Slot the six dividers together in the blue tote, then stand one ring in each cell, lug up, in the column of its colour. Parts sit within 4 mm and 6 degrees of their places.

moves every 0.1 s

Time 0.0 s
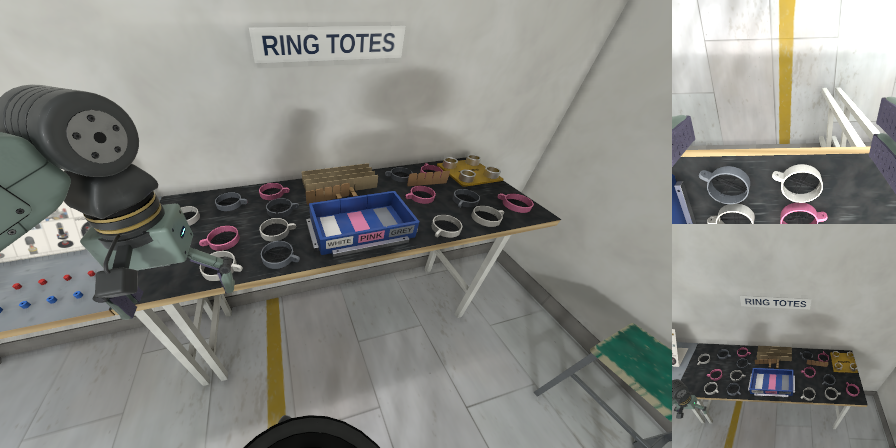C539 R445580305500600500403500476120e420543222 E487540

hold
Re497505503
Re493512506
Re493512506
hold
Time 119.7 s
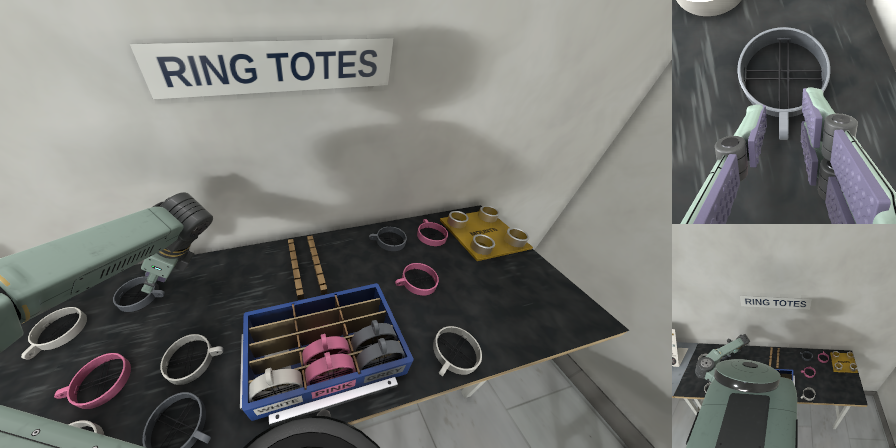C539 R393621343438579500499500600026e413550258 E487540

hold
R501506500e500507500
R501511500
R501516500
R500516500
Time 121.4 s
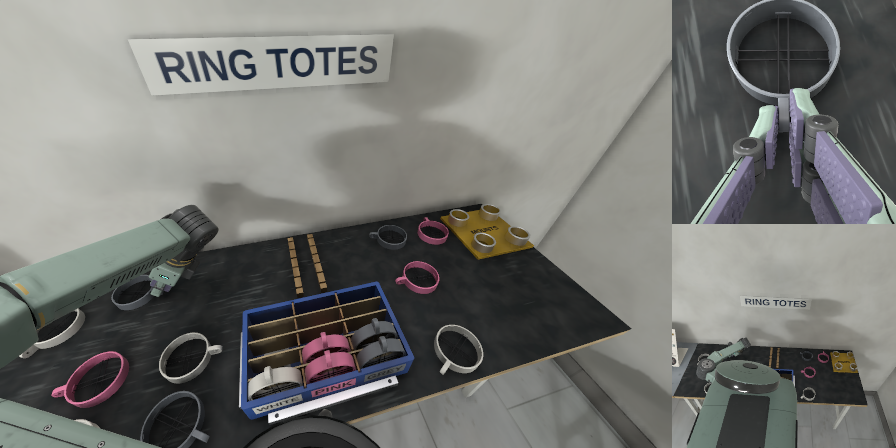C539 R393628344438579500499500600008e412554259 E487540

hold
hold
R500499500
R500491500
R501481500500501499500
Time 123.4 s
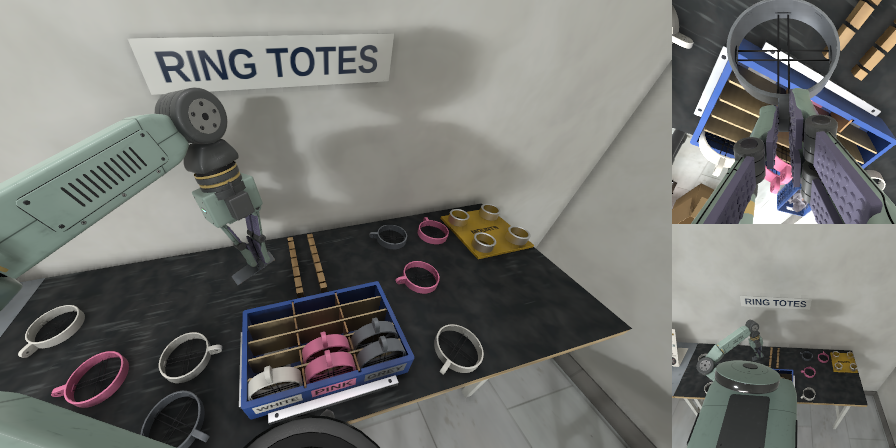C539 R466586332520597485570496571007e415549263 E487540

R559488489483518485500
R557490489483518487500
R557490489482518488500
R555490489482517489500
R552491489482516491500
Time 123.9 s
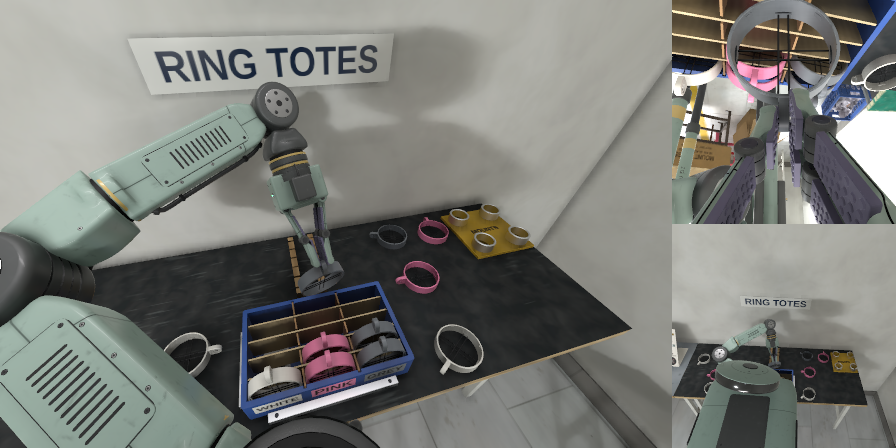C539 R497579326530580448589496545007e424552290 E487540

R547493491483514493500
R541494492485512494500
R529496494490509496500
R518497496493506498500
R509498498
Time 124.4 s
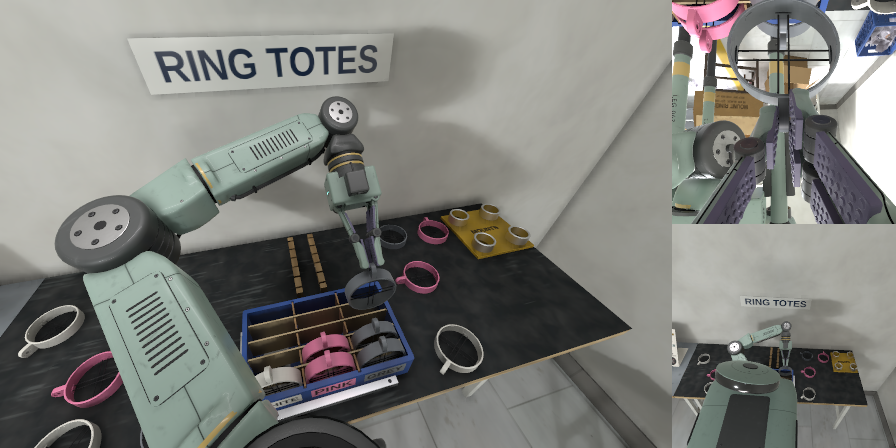C539 R516577323523562425596496527007e436555308 E487540

hold
hold
hold
R499512500
R499524500500500499500
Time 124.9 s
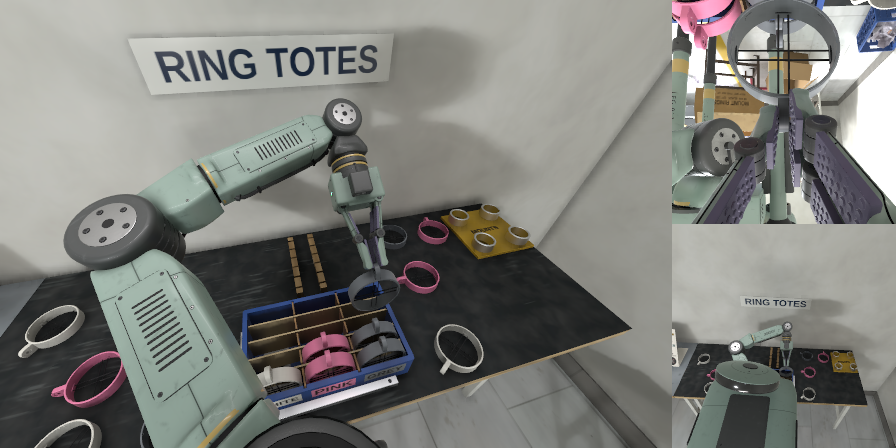C539 R516578323523562425596496527007e436556309 E487540

R500534500
R500538501
R500538500
R500534500501500500500
R500528500
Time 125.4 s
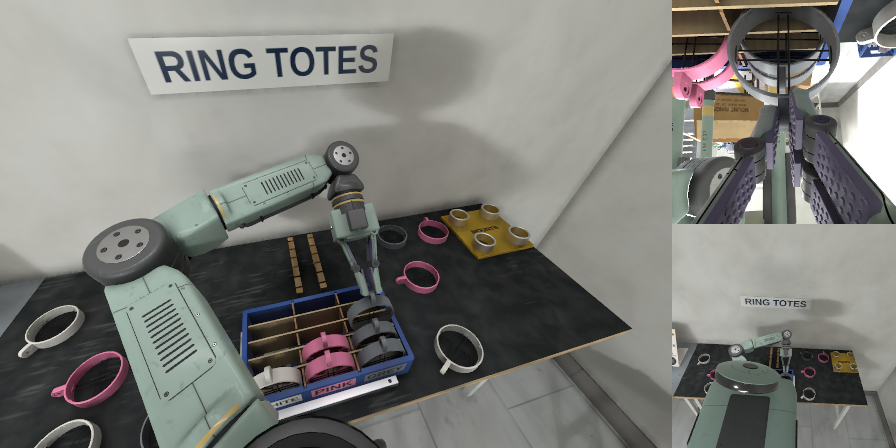C539 R516597323524561425596495526007e434566309 E487540

R500524500
R499518500
R500513500
R500506500
hold
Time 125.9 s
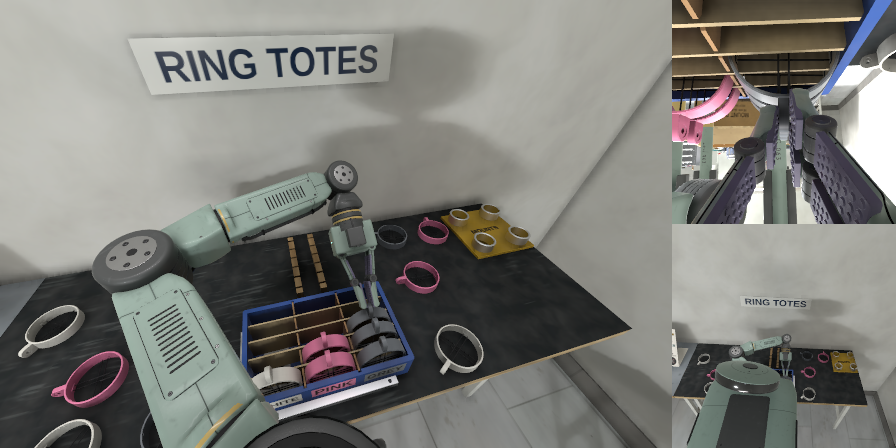C539 R516606323524561425596495526007e434571310 E487540

R500501500
hold
hold
hold
hold
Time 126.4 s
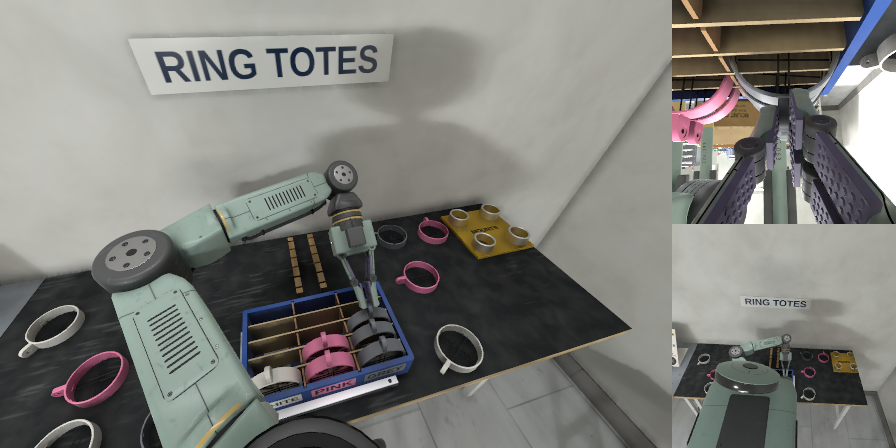C539 R516606323524561425596495526007e434571310 E487540

hold
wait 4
R500500500500500500500
hold
hold
hold
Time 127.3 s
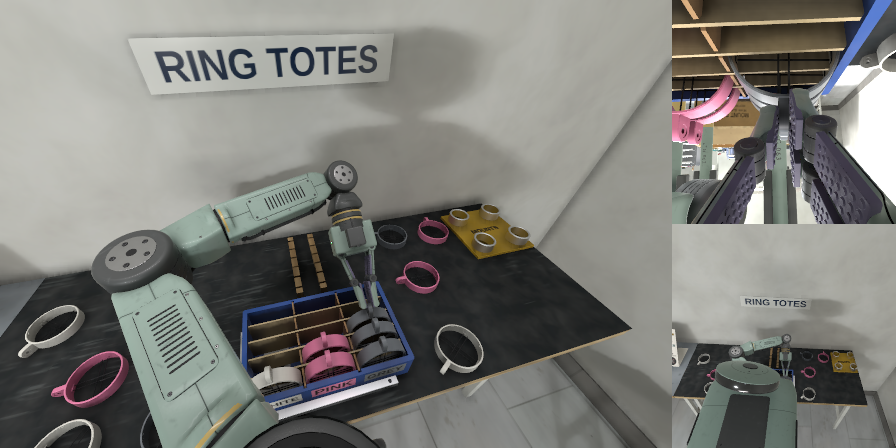C539 R516606323524561425596495526007e433571309 E487540

R500500500500500500518
hold
hold
hold
hold
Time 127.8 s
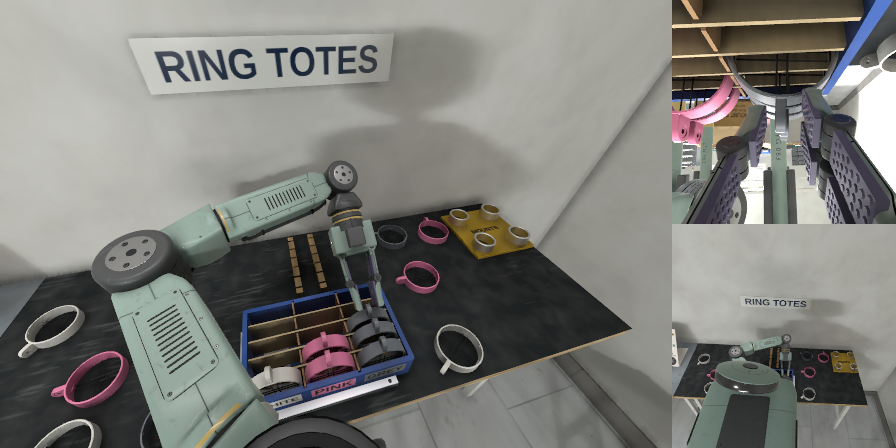C539 R516606323524561425596495526026e433571309 E487540

hold
hold
R500493500
R500485501
R503477506503504501500
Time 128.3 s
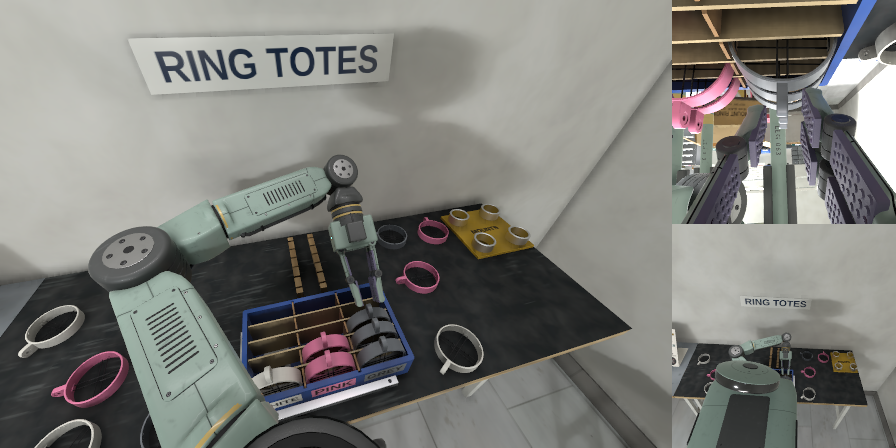C539 R516602323524562425596495526026e434569309 E487540

R506472512505509501500e519466511
R511481522509516501500e534460520
R516497532514523501500e545465525
R519510538516526500500e548483528
R520514541517528499500e547483523
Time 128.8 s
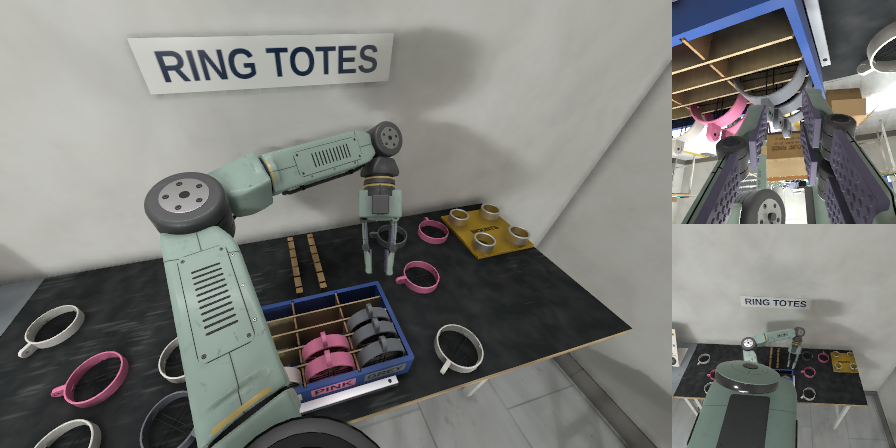C539 R524597339497577437599494488026e452554320 E487540

R519516540518528497500e540487517
R520516541518528496500e535495514
R520516541517528494500
R520516542516528492500
R521516542516528490500
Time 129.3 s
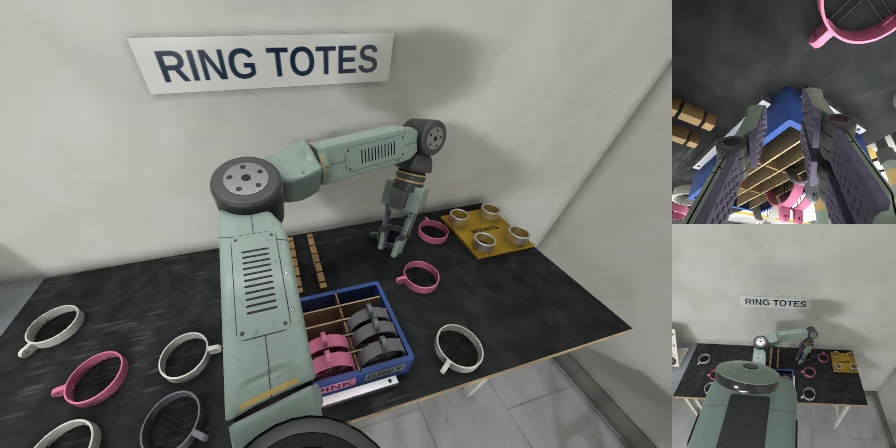C539 R533604358481592466582496444026e470552328 E487540

R522517542515528489500
R521517540513527488500
R521517539512527487500
R518519536510524487500
R515521529508519489500
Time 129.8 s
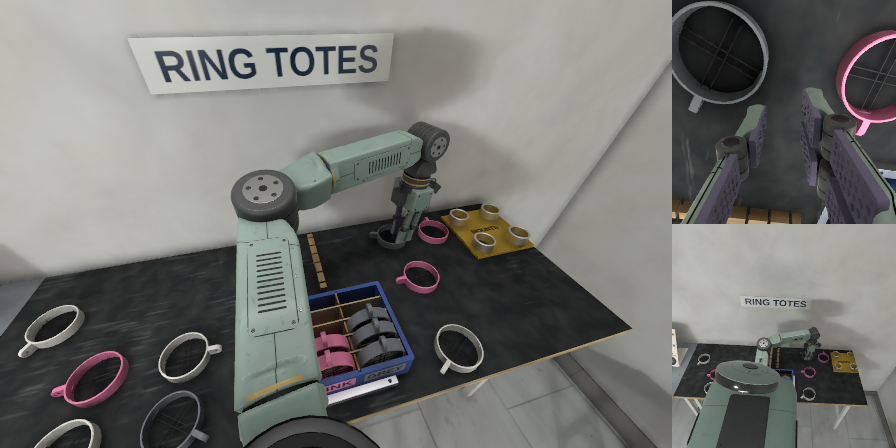C539 R544614381494600496542498409026e474559332 E487540

R511520521505514492500
R506517511503508495500
R502511504
hold
hold
hold
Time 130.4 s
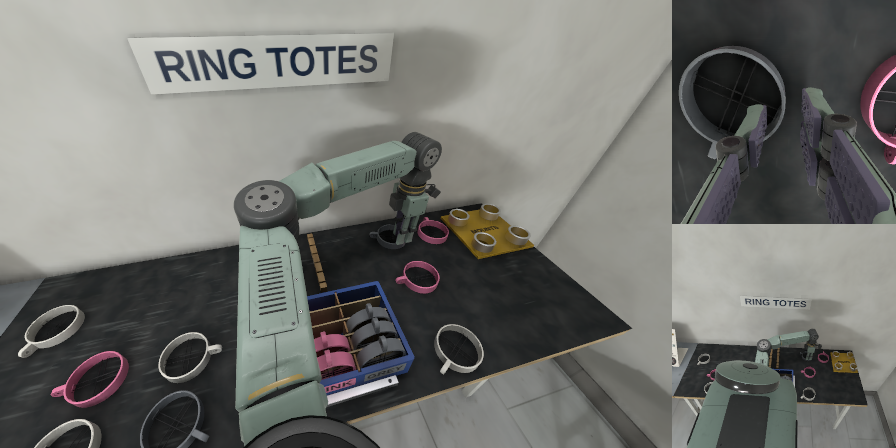C539 R547620385500600500533500405026e474564333 E487540

R500505500
R500511500
R500516500
R500517500
R500514500
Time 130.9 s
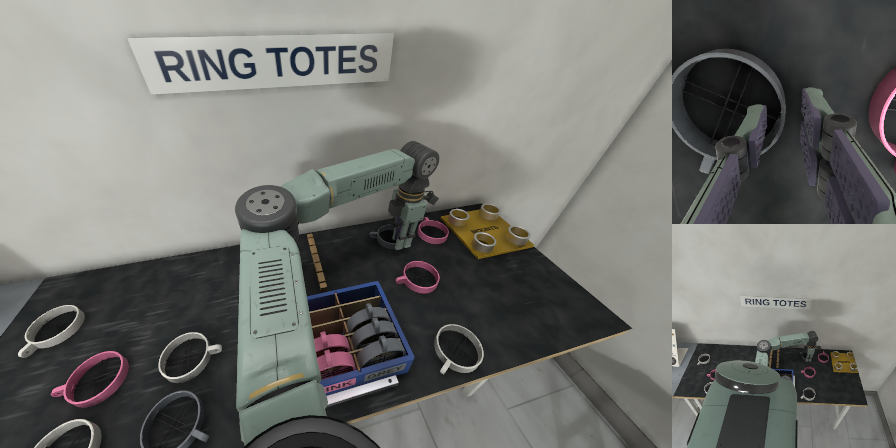C539 R547626385500600500533500406026e473567333 E487540

R500510500
R500506500
R500502500
hold
hold
R500500500500500500474
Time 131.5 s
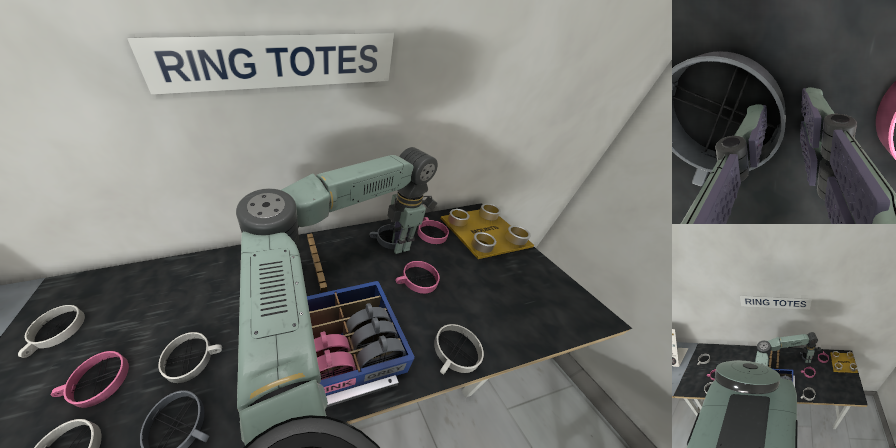C539 R547629385500600500533500406026e473568333 E487540

hold
hold
hold
hold
hold
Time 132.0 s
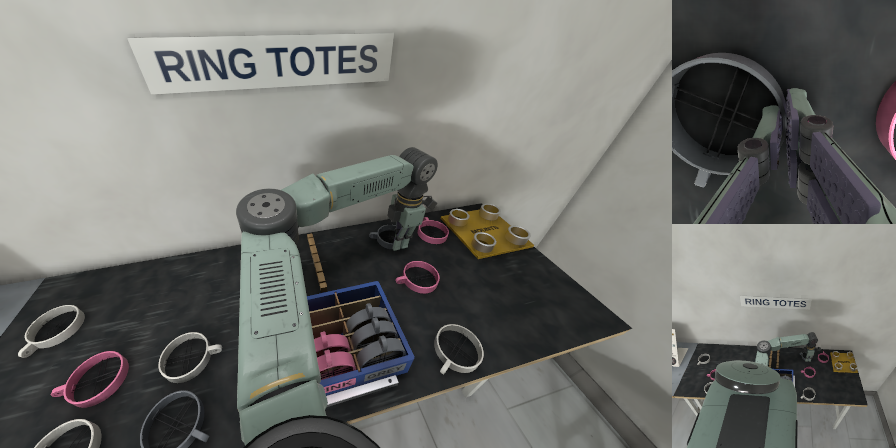C539 R547629385500600500533500406003e473568333 E487540

hold
hold
R500495500
R500485500500499500500
R502474502500492500500
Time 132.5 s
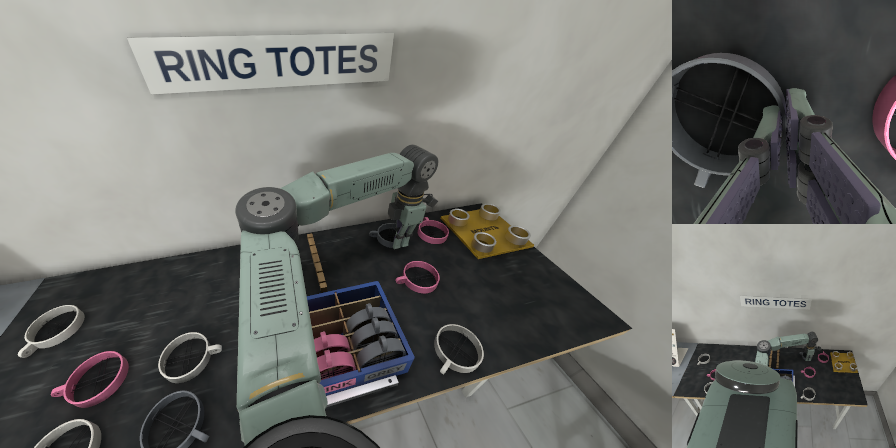C539 R547627385500600500533500406003e473567333 E487540

R504464505500482500500
R505463508500474500500
R506468510500469500500
R506478511500466500500
R506488510500467500500
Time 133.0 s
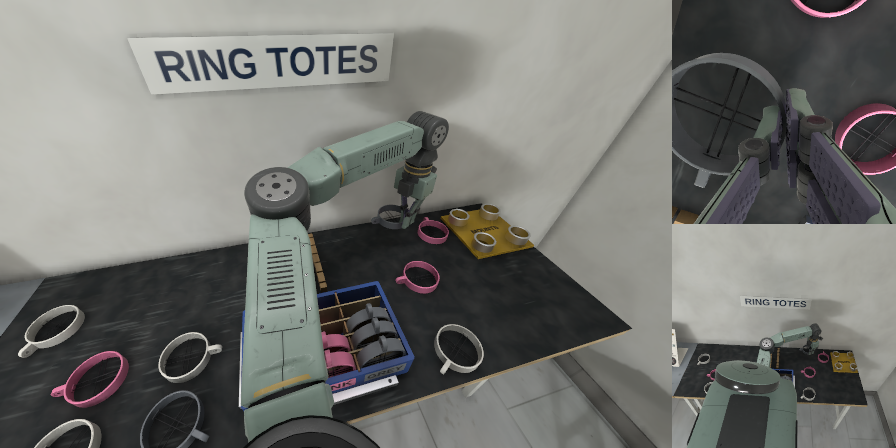C539 R550609390500600500574499433003e480558333 E487540

R506496510500467500500
R506503510500467500500
R506512510501467501500
R506521510501466501500
R506528509500469500500
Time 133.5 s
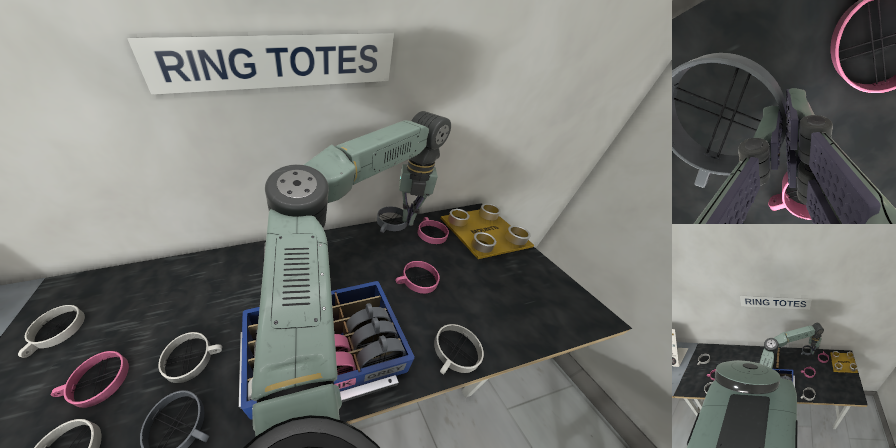C539 R553613395500600500599500489003e487558334 E487540

R505533508500475499500
R503531506501481500500
R502523503501490500500
R501515500
R500510500500499500500
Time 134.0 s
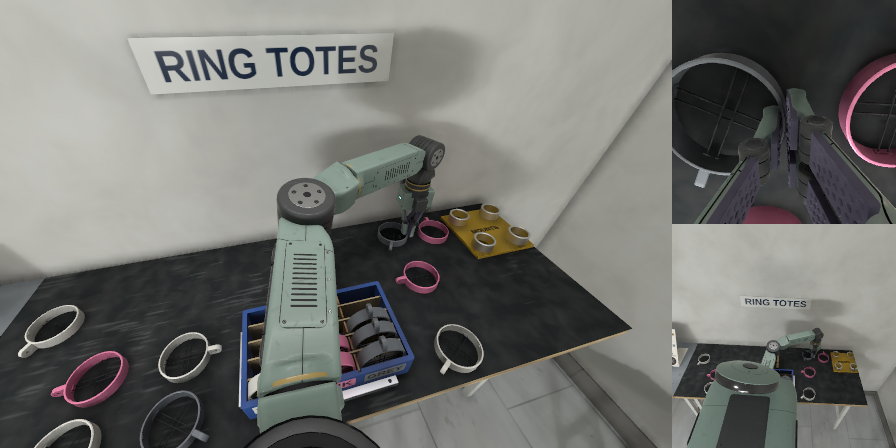C539 R554626398500600500598500518003e488565336 E487540

R499506500
R500504500
hold
hold
hold
R500500500500500500520
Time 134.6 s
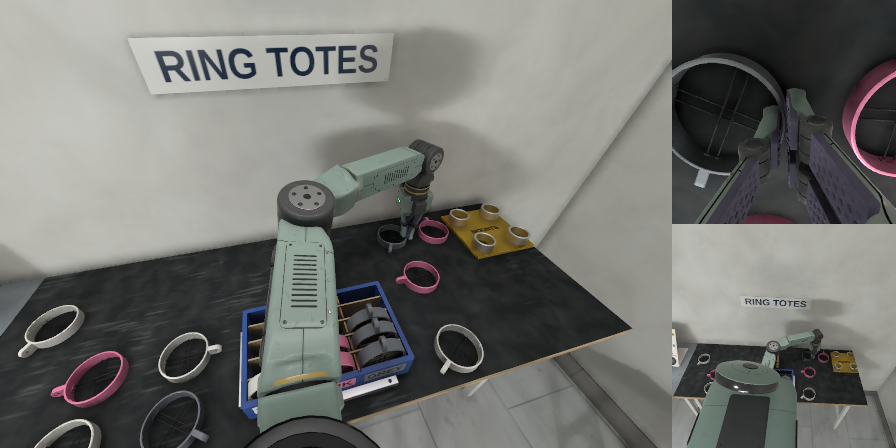C539 R554629398500600500598500518003e488566336 E487540

hold
hold
hold
hold
hold
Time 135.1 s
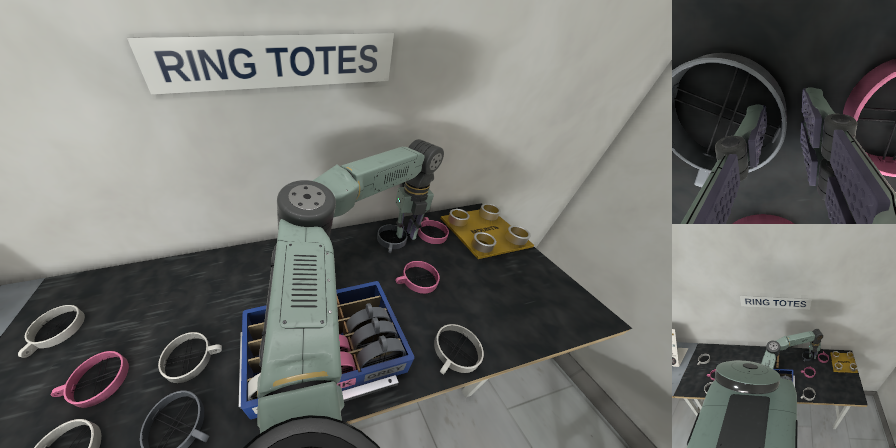C539 R554629398500600500598500518026e488566336 E487540

R500495500
R500486500
R497474497504503500500
R492466491512507501500
R486468486519510502500
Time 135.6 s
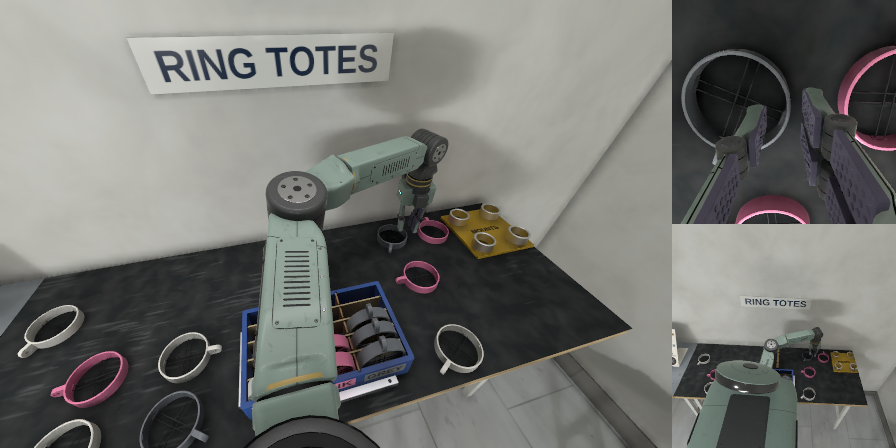C539 R553619396499600508599499514026e483559334 E487540

R482478481525513502500
R480491479528515501500e442480475
R481502478528516499500
R484509479525516497500
R485513480522514497500
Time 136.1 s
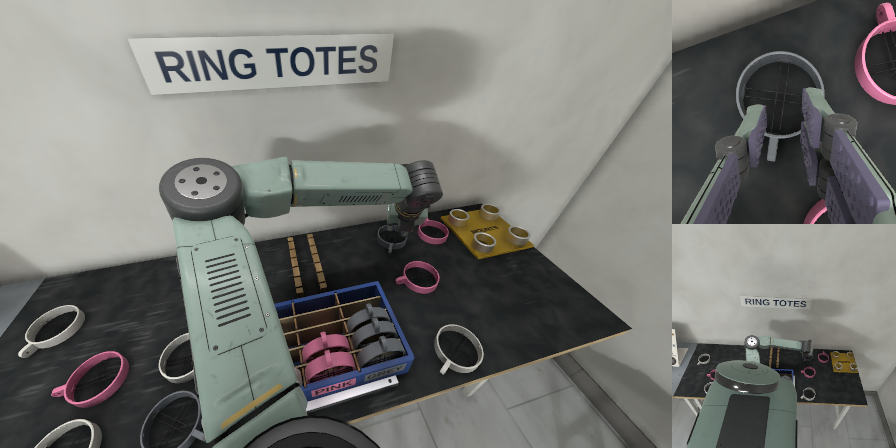C539 R543615386507583555599500487026e455550321 E487540

R489512484517511497500
R494510489511507497500
R497506494506504498500
hold
R499501500
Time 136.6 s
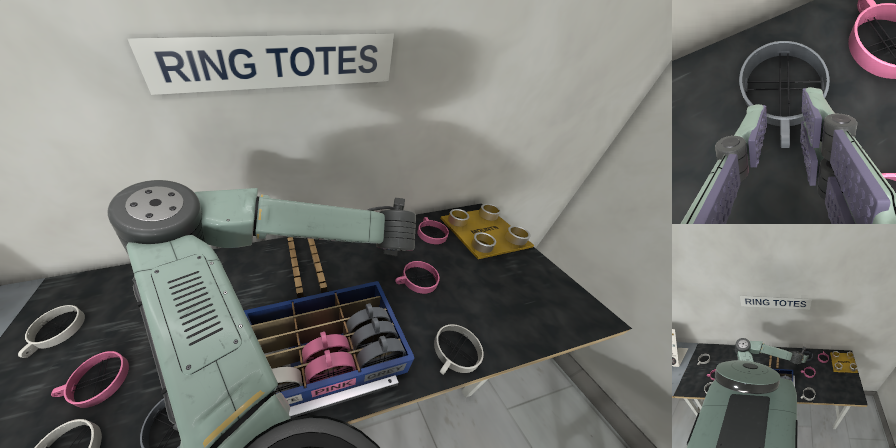C539 R539619380518571568597500475026e444554315 E487540

R500501500500500500500
R500500500
hold
R500503500
R501508500
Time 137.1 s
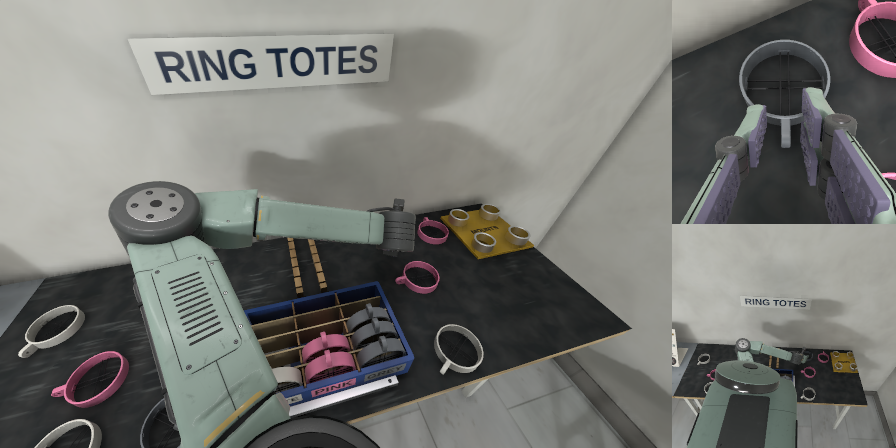C539 R539620380518571568597500475026e444554315 E487540

R501513500
R501516500500499500500
R501516500
R501512500e504506504
R500508500e502502502
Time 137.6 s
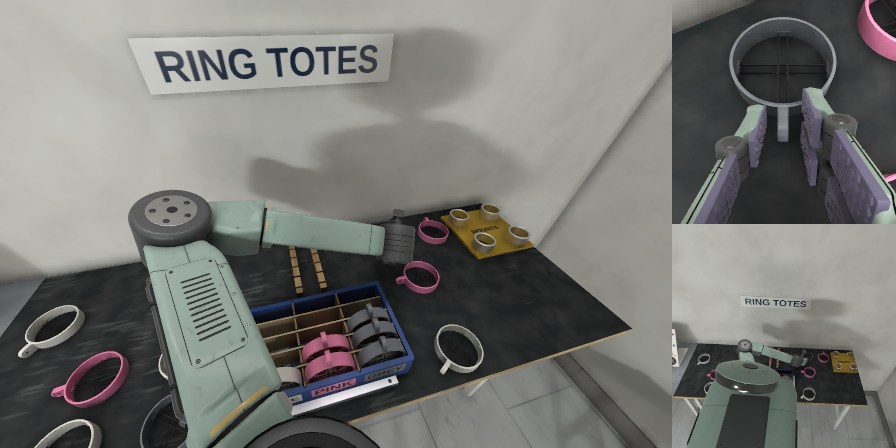C539 R540627380517571569597500476026e445559317 E487540

R500503500
hold
hold
R500500500500500500474
hold
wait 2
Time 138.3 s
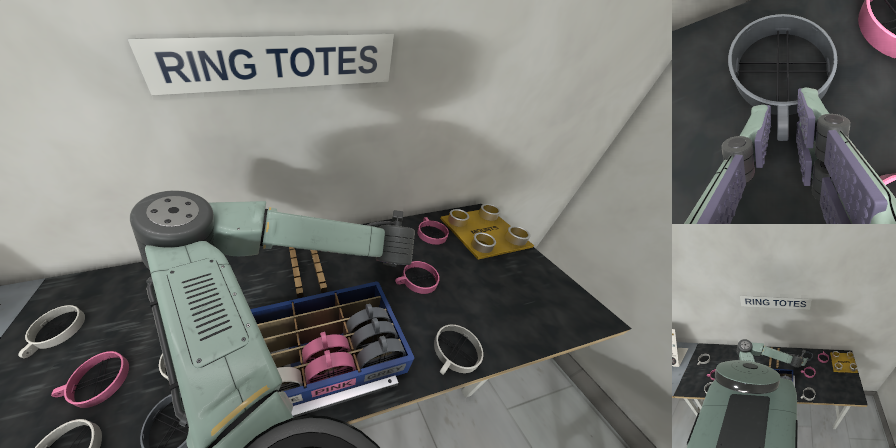C539 R540628380517571569597500476019e445559317 E487540

hold
hold
hold
hold
R500495500
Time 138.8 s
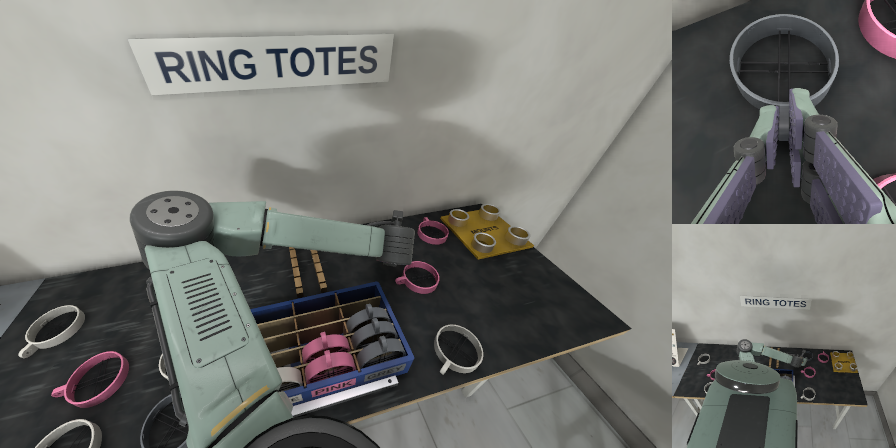C539 R540628380517571569597500476007e445559317 E487540

R500487500
R499475498499499501500
R497463495496499501500
R493455490490497502500e498480490
R488453482482494504500e497491494
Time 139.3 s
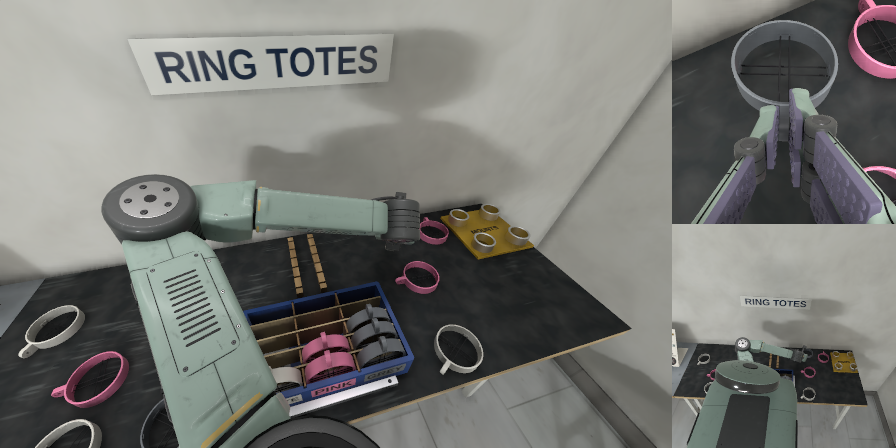C539 R538613378515576564598500478007e444551314 E487540

R485458473475493504500e500496498
R483464468470492504500e505491500
R482469466469491504500
R482471466468491503500
R482474466468491501500
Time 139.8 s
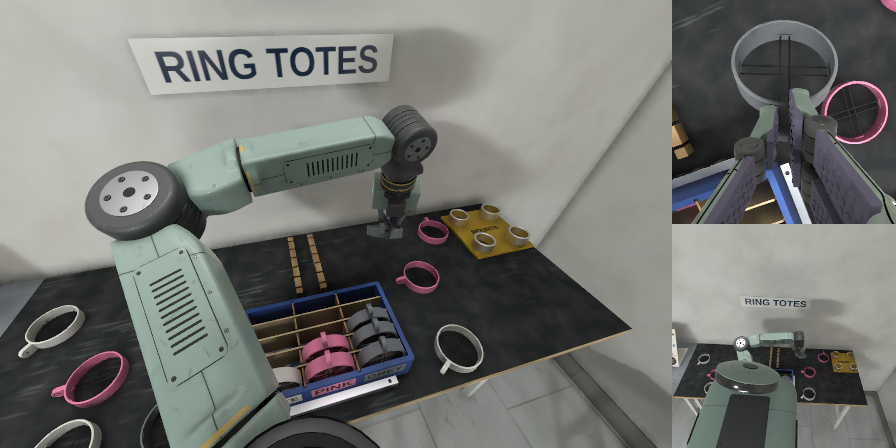C539 R531595363504597525600498491007e446546313 E487540

R482476466468491500500
R482479467469491500500
R483481468469490499500e500499499
R483484468469490498500e495503498
R483487469470491497500e491509497
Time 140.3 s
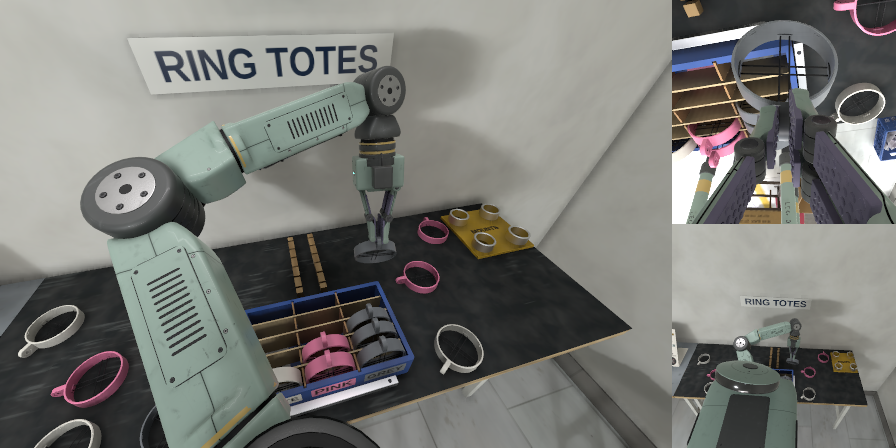C539 R521582343508593465599496512007e445545312 E487540

R484489472473492496500e488513497
R486491476476492496500
R490494481481494497500
R493496487487496498500
R496498493493498499500
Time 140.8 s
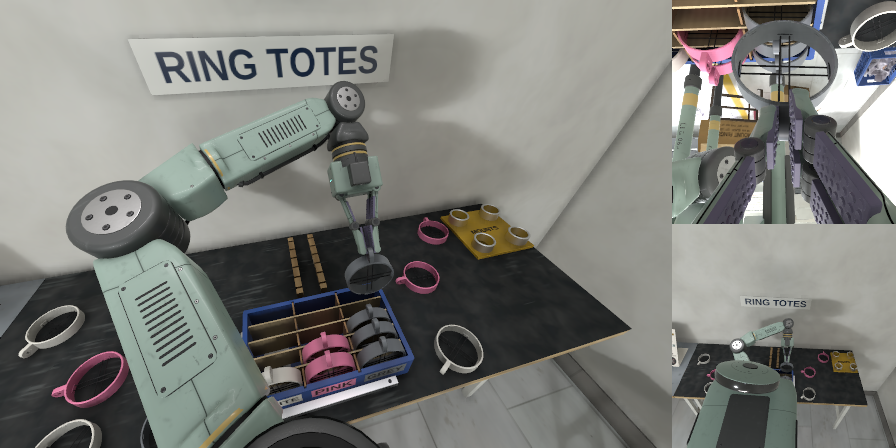C539 R515578332520573434597496526007e439551309 E487540

hold
R499500500499500500500
hold
R500500500
R500500500501499500500
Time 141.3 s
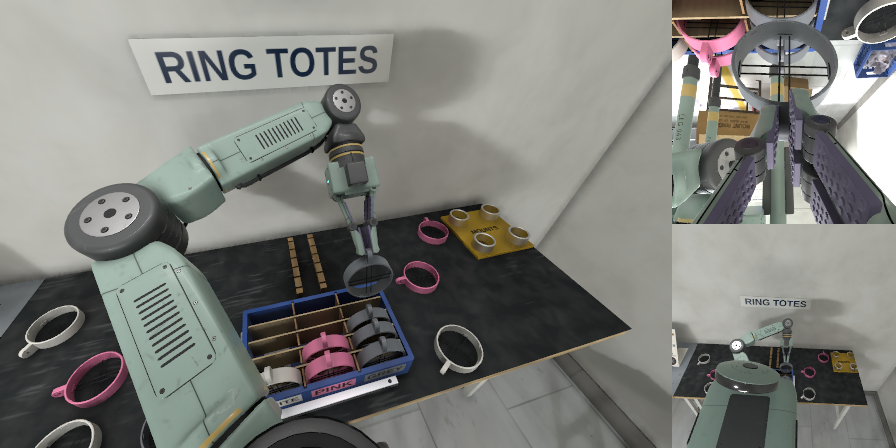C539 R514577331521571433596497526007e439552309 E487540

R500500500504499501500
R500509500505499502500
R501524499503499501500
R500535500
R500537500
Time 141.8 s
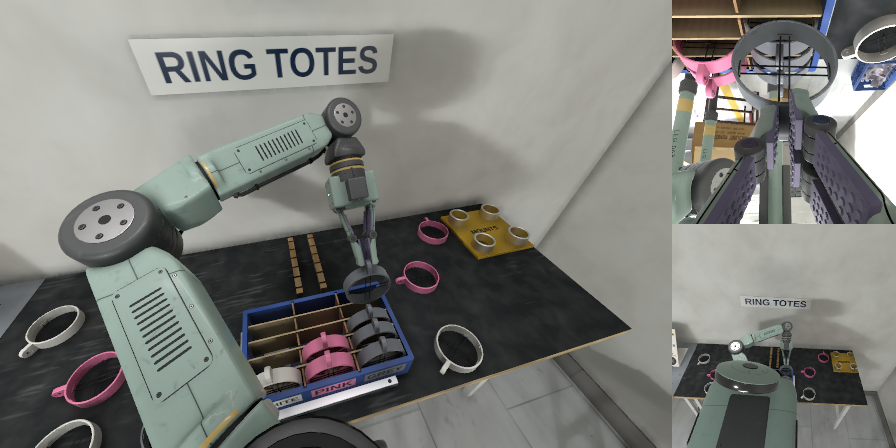C539 R514586331521574436596497528007e437554308 E487540

R500536500
R500533500
R500528501
R500524500
R500518500
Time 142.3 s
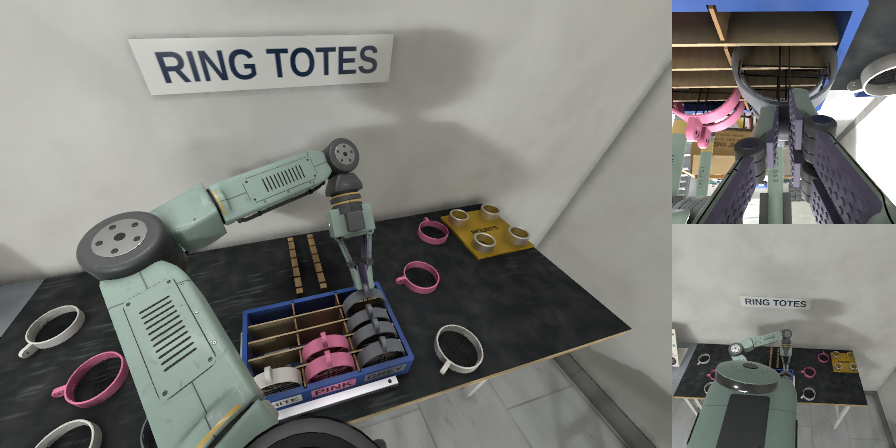C539 R514603331521574436596497528007e435563309 E487540

R499513500
R500509500
R500504500
hold
hold
R500500500
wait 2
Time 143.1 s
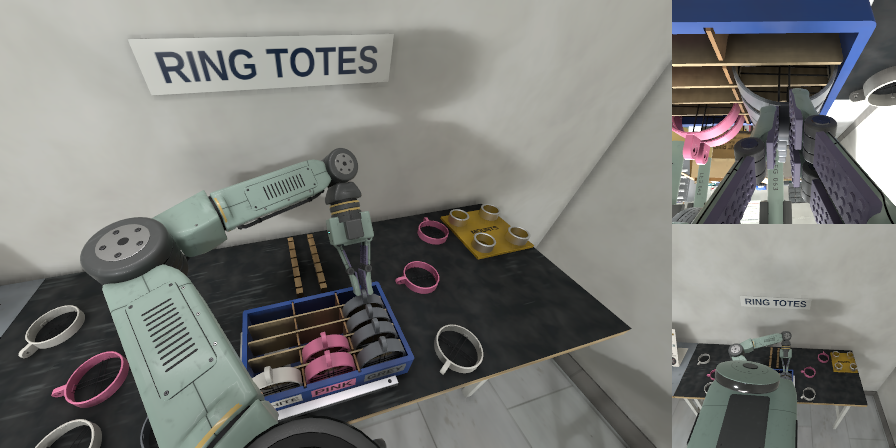C539 R514607331521574436596497528007e434565309 E487540

hold
R500500500500500500519
hold
hold
hold
hold
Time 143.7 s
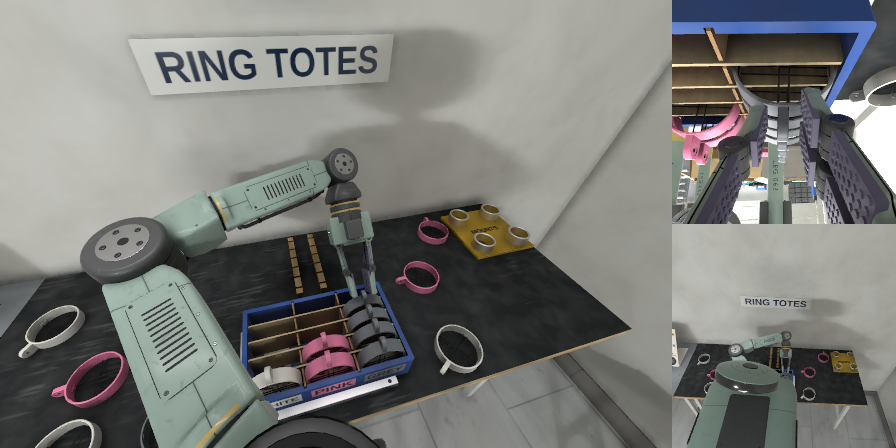C539 R514607331521574436596497528026e434565309 E487540

hold
R500497500
R500489500
R501479502501502501500e505484501
R504471505502508501500e515469505
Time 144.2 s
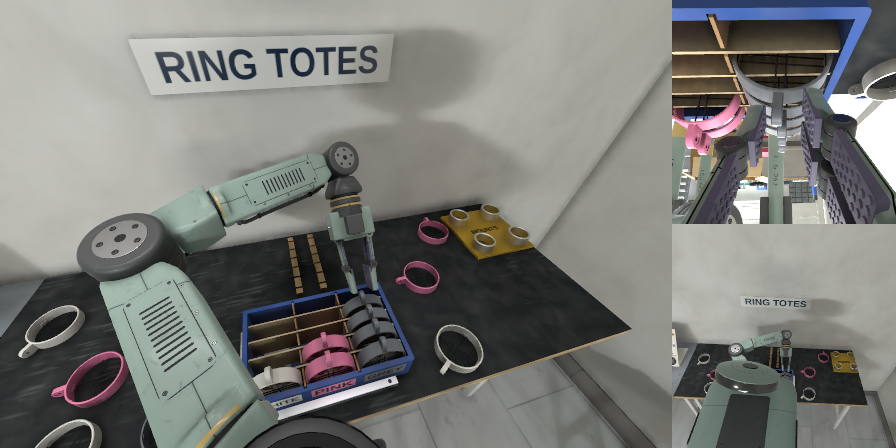C539 R514602331520575437596497527026e435562309 E487540

R507472510503515501500e526470514
R511484516504524500500e535484524
R513498520505529500500e541487526
R515505522506532500500e544488525
R515507522507533499500e542487520
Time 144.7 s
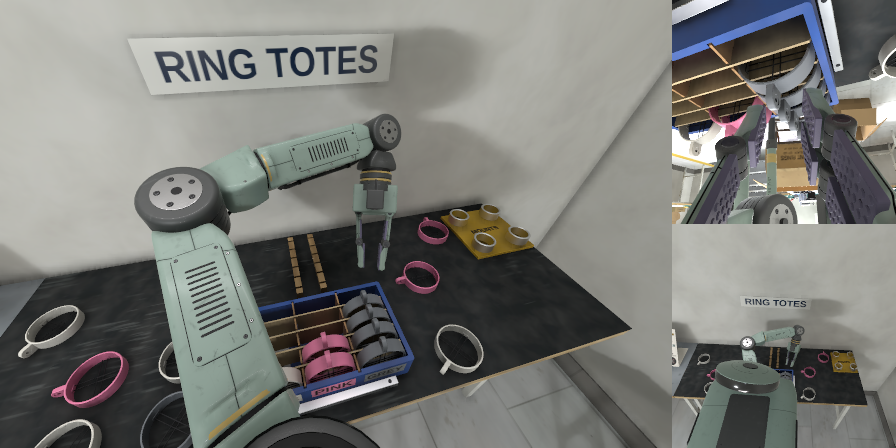C539 R520595340493580440599497484026e454551320 E487540

R515508523507533498500e540484514
R515507523507533498500e537484510
R515507523506533497500e531490508
R515507523505533496500e526496508
R516508524505534495500e522501507
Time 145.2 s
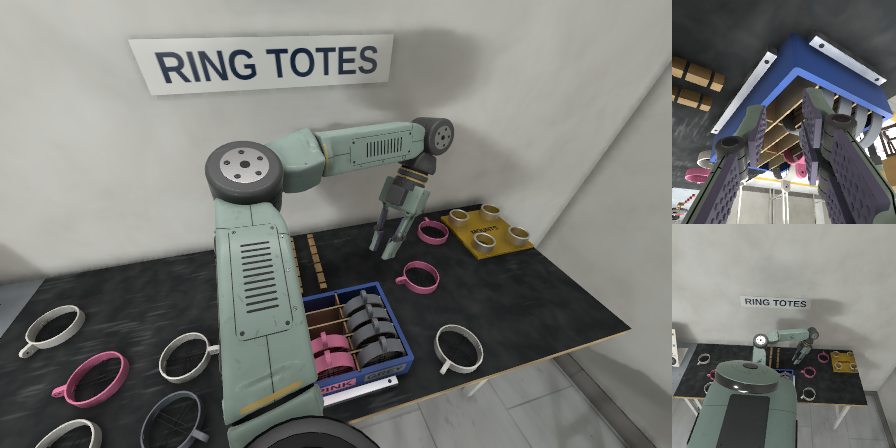C539 R528599352466586462571497429026e472545327 E487540

R516508524505533494500
R516508524504533494500
R516507523503533494500
R517507523503533494500
R517507523502533493500
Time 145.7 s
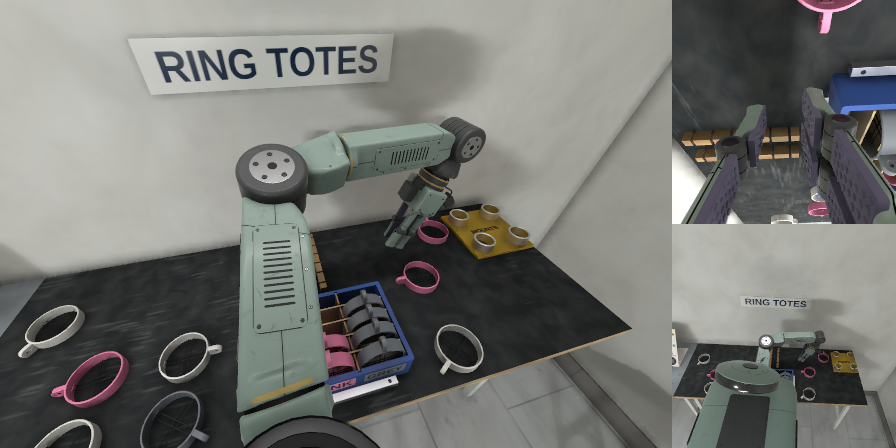C539 R537602365462592491516497401026e479548330 E487540

R516507522501532493500
R516507522500532493500
R517507523499533493500
R517507523498533494500
R517507522498533494500
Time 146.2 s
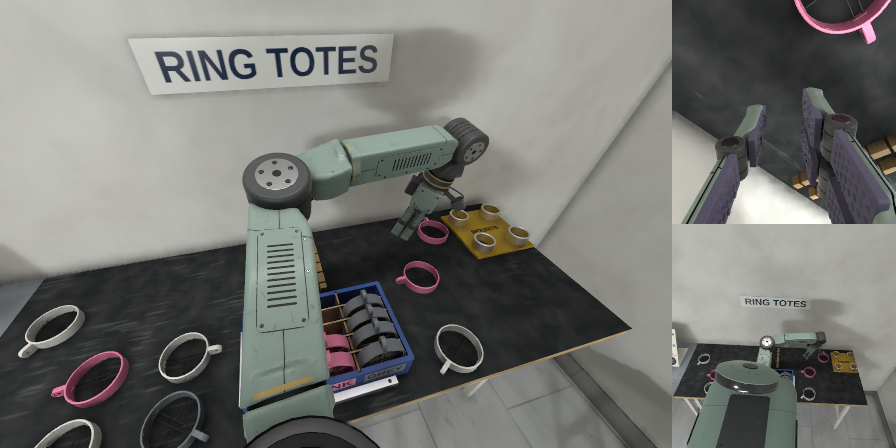C539 R545606378474596510457498410026e480552332 E487540

R517507522497533494500
R517507522496533495500
R517507522496533495500
R517506521496532496500
R517506522495533496500
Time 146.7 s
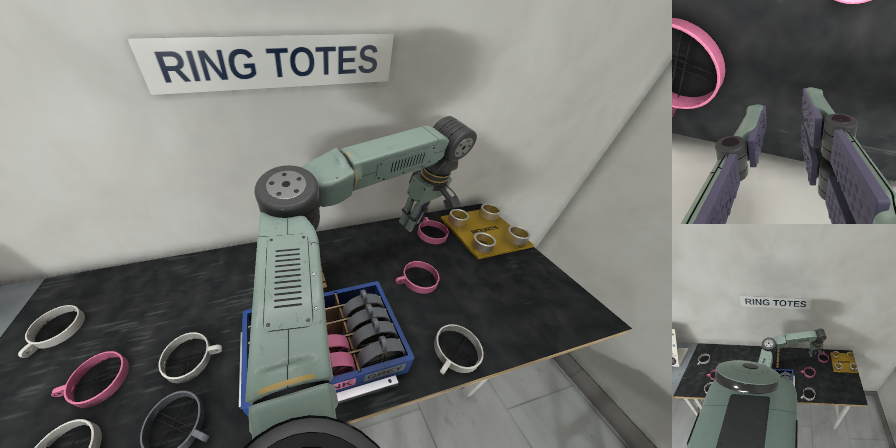C539 R554610389491599513413498450026e484558334 E487540

R517507522494533497500
R516508521494533498500
R517508520494533499500
R516509519495530499500
R513511517496526500500
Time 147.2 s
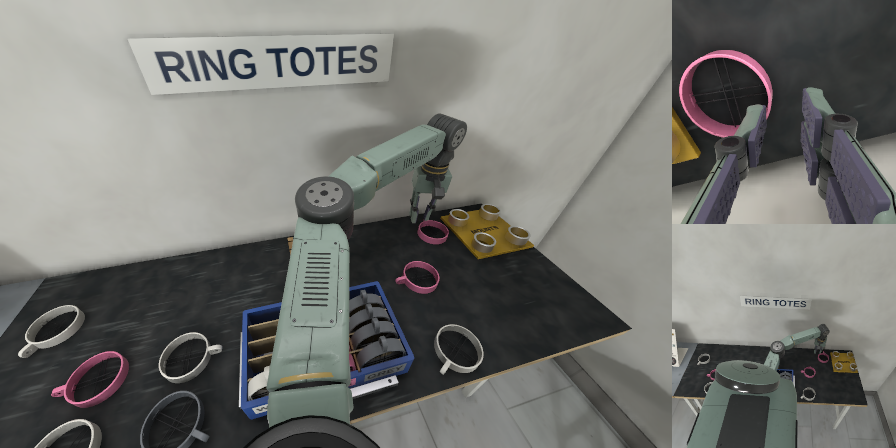C539 R563614401500600504400500509026e499565336 E487540

R510514513497521501500
R507514508498514501500
R503512504499507500500
R501506502
R500502501
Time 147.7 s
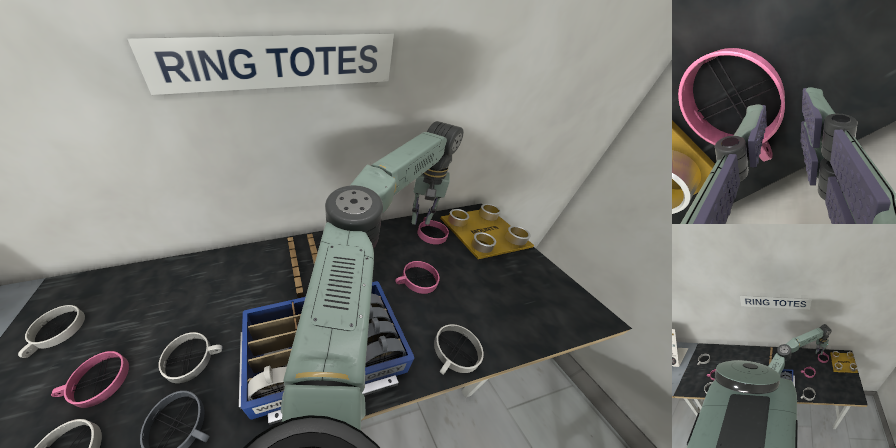C539 R566620405500600499405500531026e509568336 E487540

hold
hold
R499505500
R500511500
R500515501
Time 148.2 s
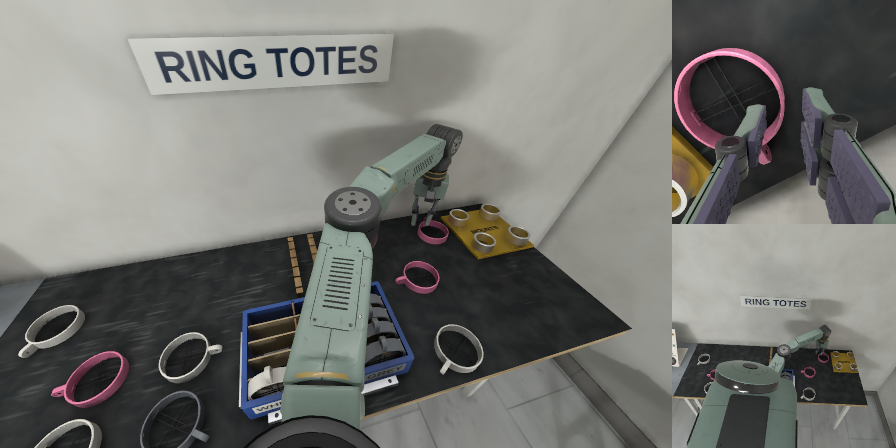C539 R566622405500600500405500531026e508569336 E487540

R500517500
R500515500
R500510500
R501504500
hold
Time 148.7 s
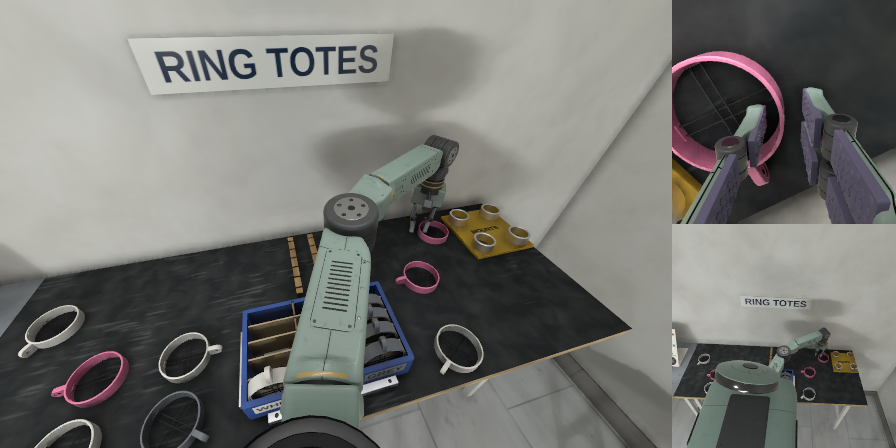C539 R566629405500600500405500531026e508572337 E487540

hold
R500500500
R500500500500500500474
hold
hold
hold
